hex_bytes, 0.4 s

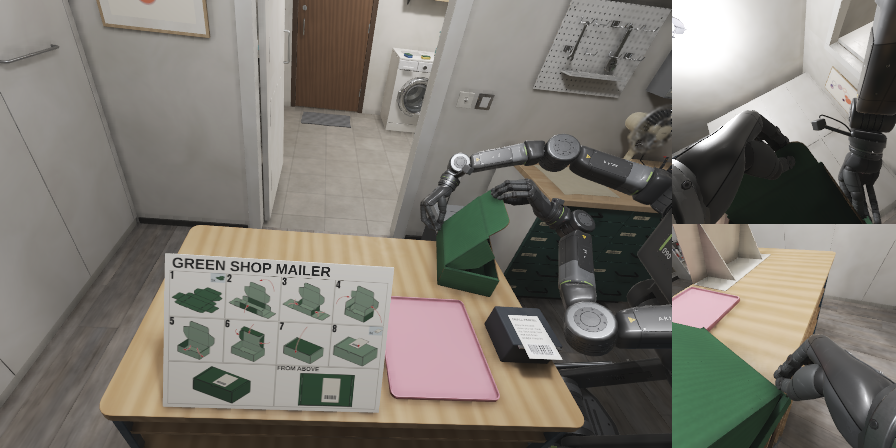R 400 645 871, 20 79 -59, -98 16 -12, 0, tips 13 41 124, 21 49 125, 4 51 125, -12 51 122, -28 53 109. L 516 470 821, -88 36 32, 33 93 -12, 4, tips 15 -35 125, 21 -54 126, 4 -53 125, -12 -54 121, -28 -55 110. Base. Camera 1564, 6 61 79, 99 -10 0

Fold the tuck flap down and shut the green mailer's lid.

800800800800800800FFF80080080080080080080080080080080080080080080080386B7CDB7D80A7F9FFF8376A17387ED8B77AC7FF8557DD80883F7EB80B80E7FC800800800
